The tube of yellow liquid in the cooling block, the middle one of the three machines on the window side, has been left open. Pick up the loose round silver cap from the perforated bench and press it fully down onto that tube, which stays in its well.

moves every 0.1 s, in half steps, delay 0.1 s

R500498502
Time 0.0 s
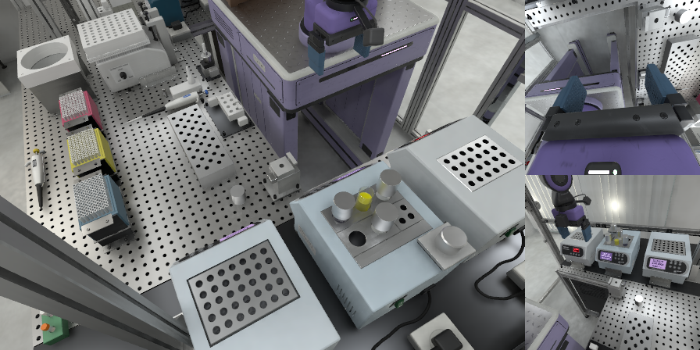C553 R533596388500600500411500455094e541477465

R488502497500504500500
R469508491500508500500
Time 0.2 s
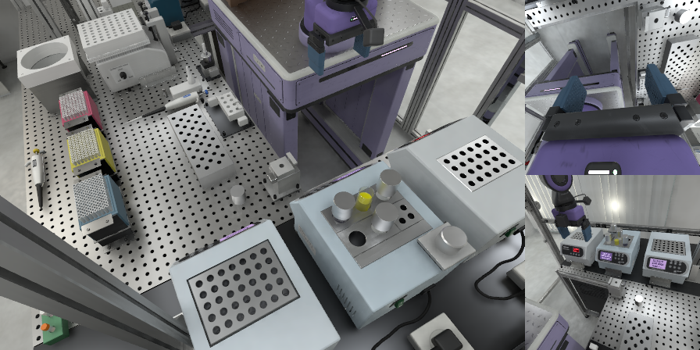C553 R532596387500600501411500455094e541477465

R447516480500514500500
R428522472500520500500
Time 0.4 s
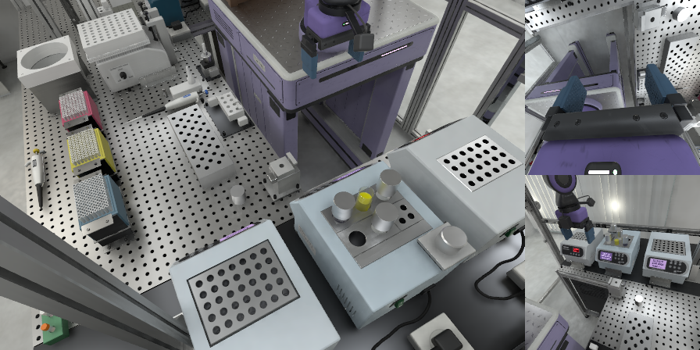C553 R528598386500600501409501459094e540477463

R419530468500522500500
R415536467498522502496
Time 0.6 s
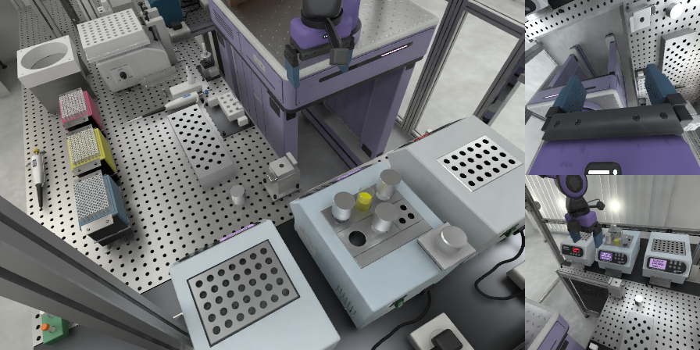C553 R519601382501600501406501466094e538479457

R417540467498522502500
R419544468500524500496
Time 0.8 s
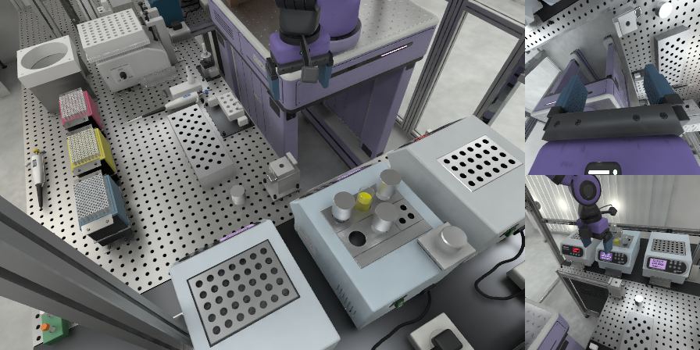C553 R510605378500600500403500474090e535481450

R421550470500524500500
R423554470498522502496
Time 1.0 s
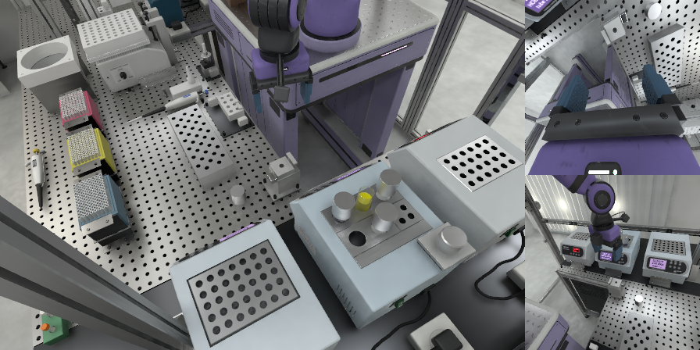C553 R501611374501600501401501484086e531484442

R426558471498522502500
R430564474500524500496
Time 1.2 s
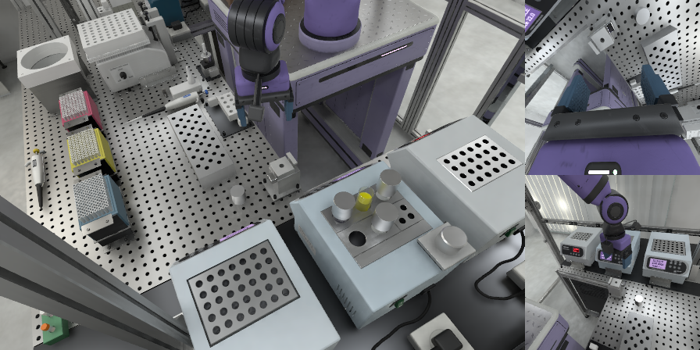C553 R493617370500600500400500492082e526489434

R436568475500524500500
R442572477500522502496
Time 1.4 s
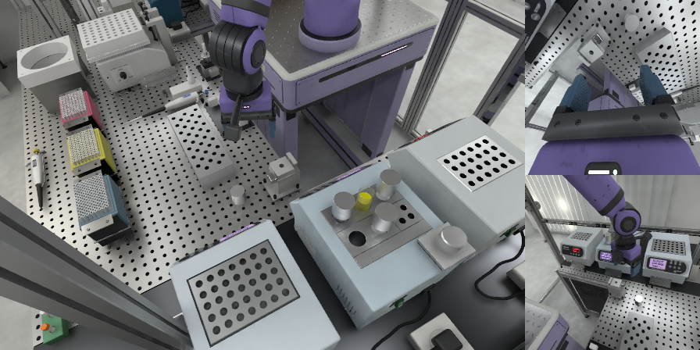C553 R485625367501600501400501501078e521494426

R449578480498522502500
R456584484498522502496
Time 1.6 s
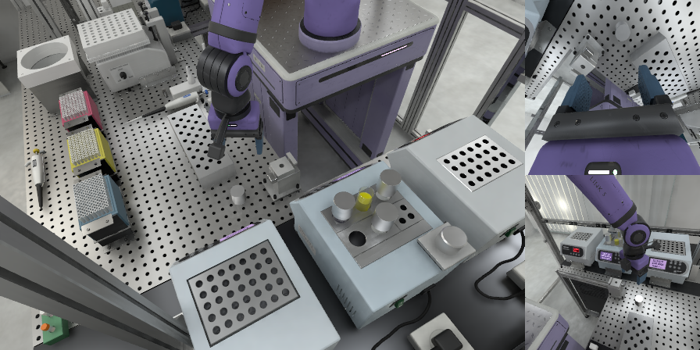C553 R479633364500600501400500510074e517500419

R464588488500522502500
R472592490500524500500
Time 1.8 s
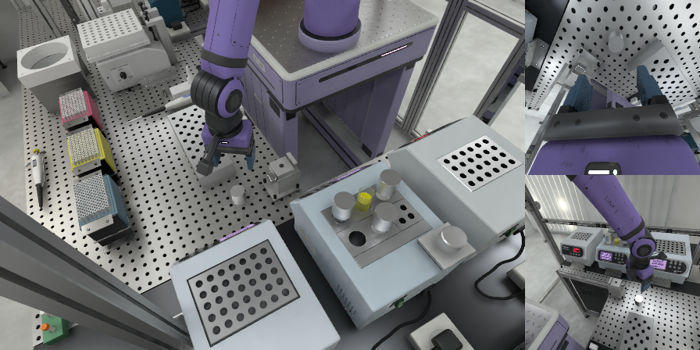C553 R474643362500600500402500518070e512507412

R481584494498520500500
R488570497498516502500
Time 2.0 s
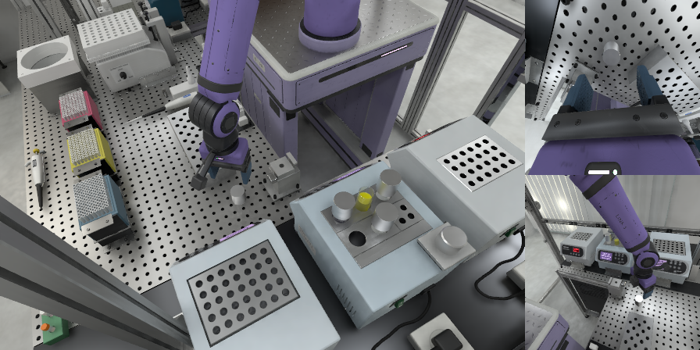C553 R471654361500600501404500527070e508515406

R496550501
R500532502
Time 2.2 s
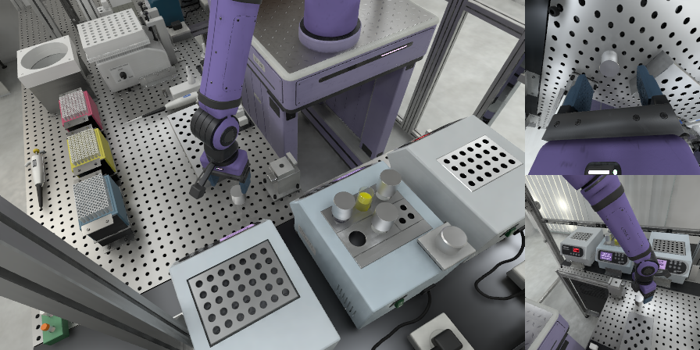C553 R470662360500600500405500532070e505522401

R500516502
hold
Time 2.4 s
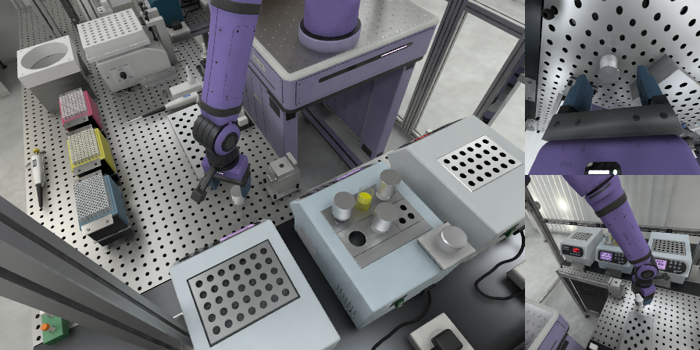C553 R470664360500600500405500532070e504523400

hold
R502496502500502500500
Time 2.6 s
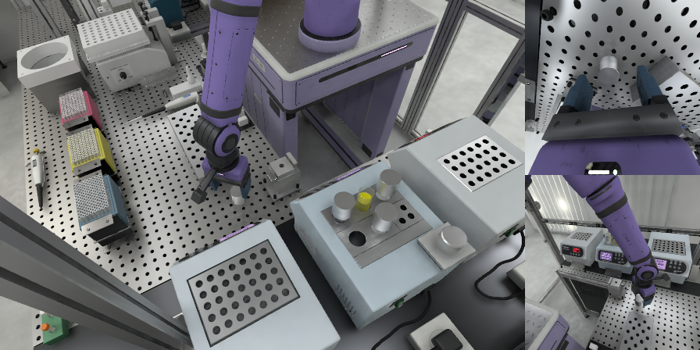C553 R470664360500600500405500532070e504524400

hold
R503500503500500500495
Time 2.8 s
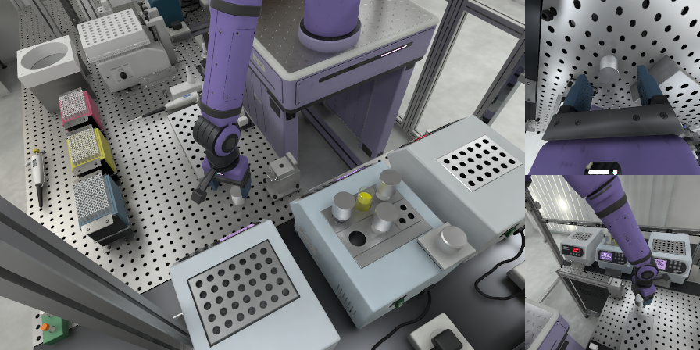C553 R470664360500600500406500533070e504524400

R509514506
R515528507500500500492
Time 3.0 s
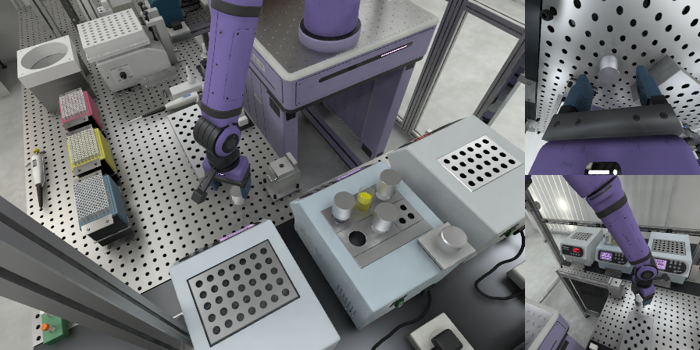C553 R471666361500600500405500533065e504525399

R513532507
R507528506498500500490
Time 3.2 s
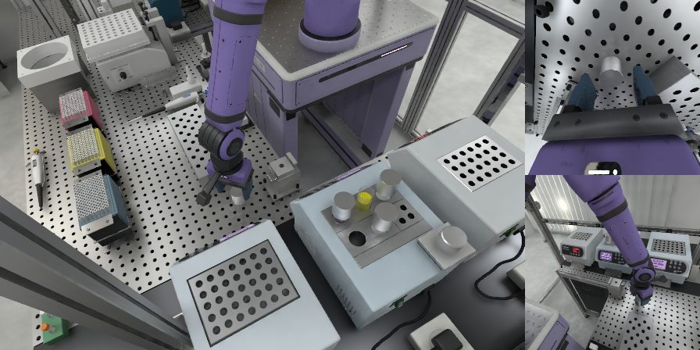C553 R472669361500600500406500533060e504526398

R503522505
R502514502
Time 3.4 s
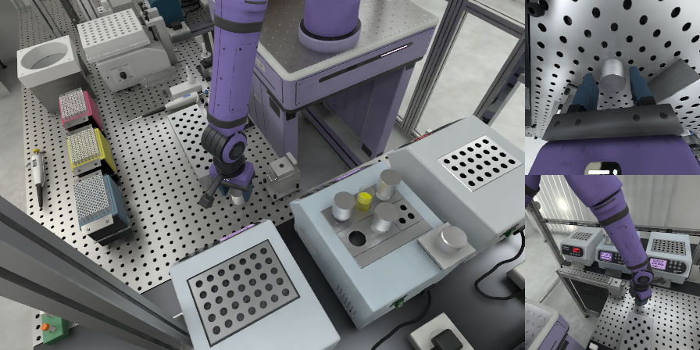C553 R473672361500600500406500533050e503528397

hold
R502500502
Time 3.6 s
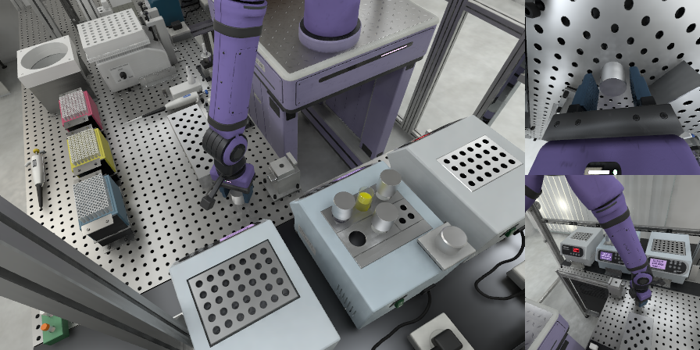C553 R473674361500600500406500533050e502530397

R502498502500500500460
R502498502500500500460
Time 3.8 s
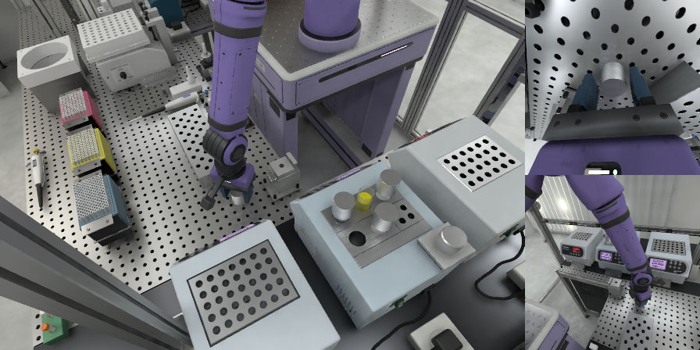C553 R473674361500600500406500533040e502530396

R500496502500500500490
R500496502500500500490
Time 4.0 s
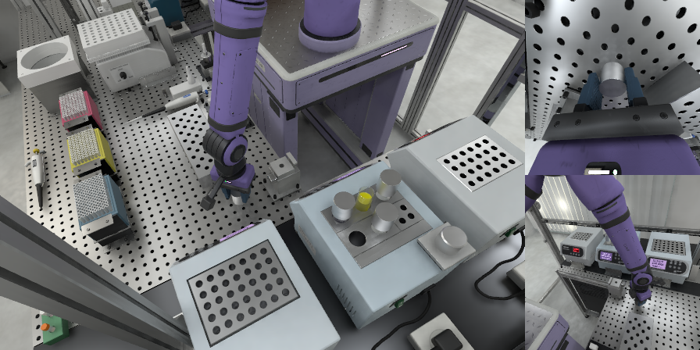C553 R473674361500600500406500533038e502530396

R502498502500500500490
R502498502
hold
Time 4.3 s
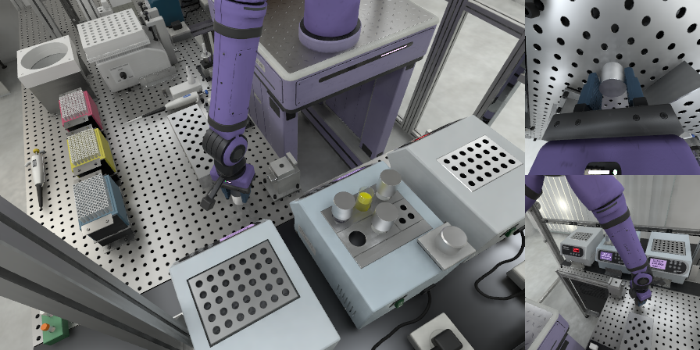C553 R473674361500600500406500533037e502530396

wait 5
R501494504
hold
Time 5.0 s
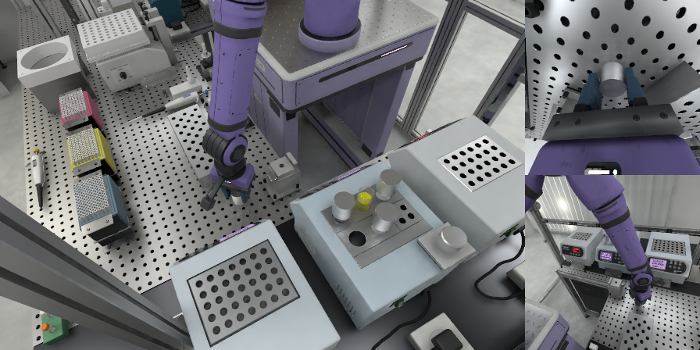C553 R473674361500600500406500533037e502530396

hold
R502494502
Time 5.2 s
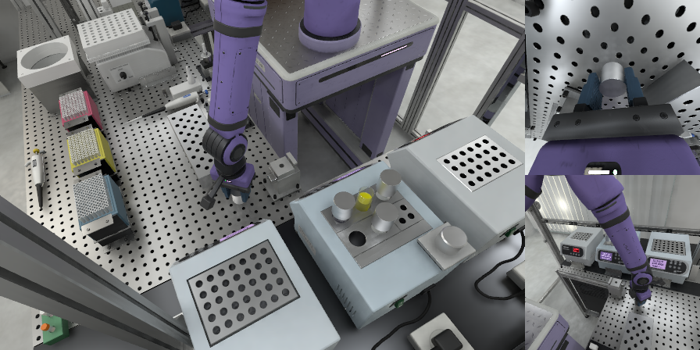C553 R473674362500600500406500533037e502530397

R502474502
R504452501
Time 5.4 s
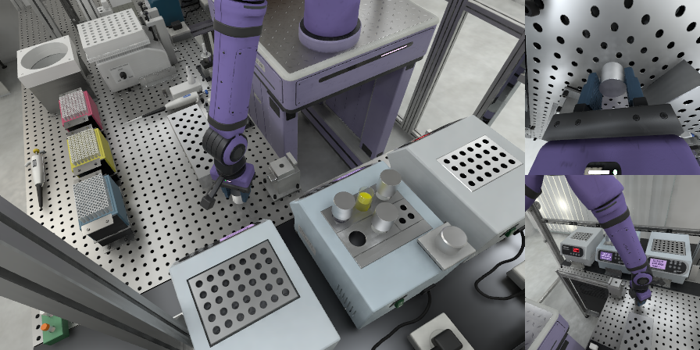C553 R473673362500600500406500533037e503528397

R506430499500504500500
R513418499500510500500
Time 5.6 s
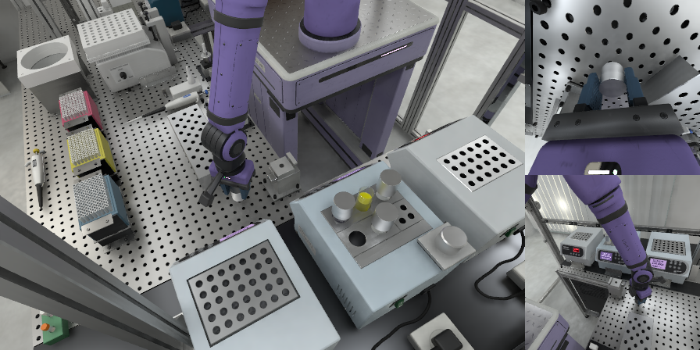C553 R473668361500600500405500533037e504526399

R520406492500516500500
R527400488500520500500
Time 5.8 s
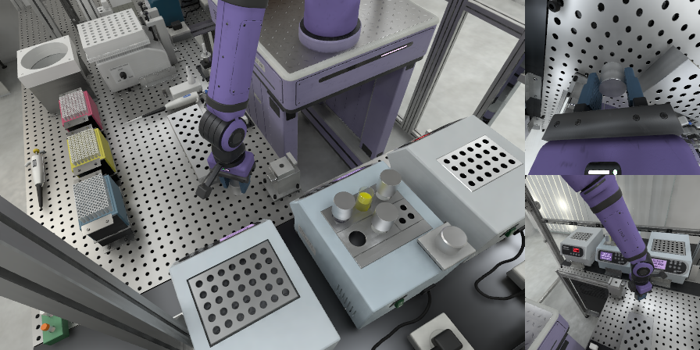C553 R475657361500600500407500538037e511516404

R536400485500522500500
R545406483500524500500
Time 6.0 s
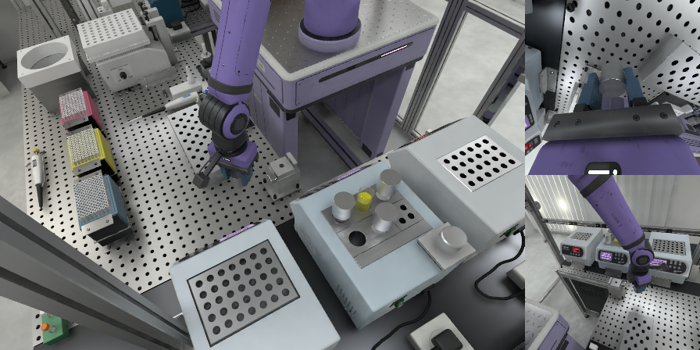C553 R478646359500600500411500545037e518510407

R552412477500524500500
R559416474500522500500
